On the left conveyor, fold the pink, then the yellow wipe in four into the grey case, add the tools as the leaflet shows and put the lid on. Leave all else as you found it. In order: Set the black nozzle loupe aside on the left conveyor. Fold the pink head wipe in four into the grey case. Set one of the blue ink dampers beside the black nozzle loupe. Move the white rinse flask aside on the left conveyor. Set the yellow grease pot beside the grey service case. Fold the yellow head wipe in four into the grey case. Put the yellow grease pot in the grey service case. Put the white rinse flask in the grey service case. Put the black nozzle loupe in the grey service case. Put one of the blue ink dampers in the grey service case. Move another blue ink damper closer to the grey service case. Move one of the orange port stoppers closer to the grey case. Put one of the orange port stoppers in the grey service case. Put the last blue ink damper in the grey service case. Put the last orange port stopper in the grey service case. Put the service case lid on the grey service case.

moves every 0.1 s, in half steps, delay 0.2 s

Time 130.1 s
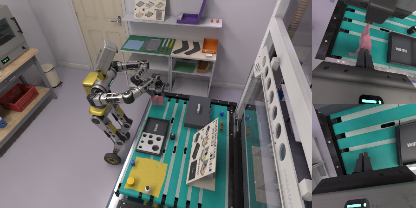C546 R508807565530595493477500403003e439765521 L482807571565575484476500403002e463781649

R500476408 L499476410e496468412
R500494403 L499492405
R500504403500502500500 L500502403
R500504403 L500506403499502497500
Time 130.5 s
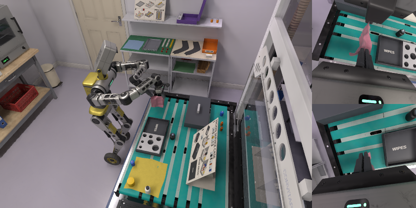C546 R508799549530595493477500403003e436760512 L482798555565575485477500403002e463771635

R499508405 L498510407
R498514411 L500514412
R499518425 L500518423
R500518441 L499518438
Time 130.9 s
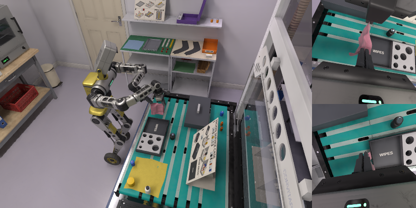C546 R508800528530595493476500403003e431762498 L482800535565574485476501403002e459769616

R500512467 L500512467
R500504489
hold
hold
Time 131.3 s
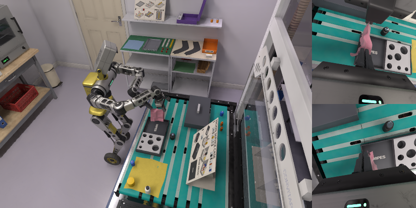C546 R508803518530595493476500403003e428764491 L482803524565574485476501403002e454770604

hold
hold
R500500500
hold
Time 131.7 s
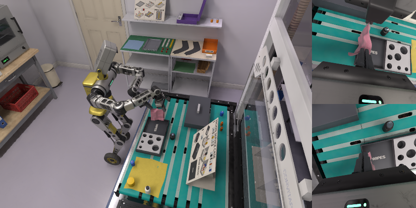C546 R508803518530595493476500403003e428764491 L482803524565574484476500403002e454771604

hold
hold
hold
hold
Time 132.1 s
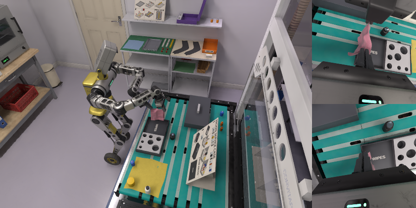C546 R508803518530595493476500403003e428764491 L482803524565574484476500403002e454771604

hold
hold
hold
hold
